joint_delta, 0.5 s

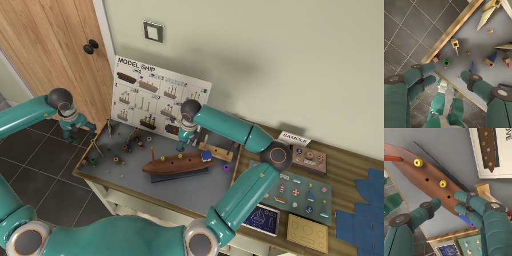R joints 140 78 -95 112 116 -86 96, 457 -194 983, 0 3 -100, 81 -58 -2, 21, tips 0 -20 145, 12 18 147, -12 18 146. L joints 128 78 -81 106 -70 94 -13, 487 220 984, 1 0 -100, 35 -94 0, 40, tips 0 29 146, 12 -28 147, -12 -27 147. Torso joints 377. Base. Camera -24 -144 1839, 55 -8 -83, -2 -100 8

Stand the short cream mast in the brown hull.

R471535477343471456413501t500499500i500500500m500499500 L499500499500500499500501t500500500i500500500m500500500 B500500500
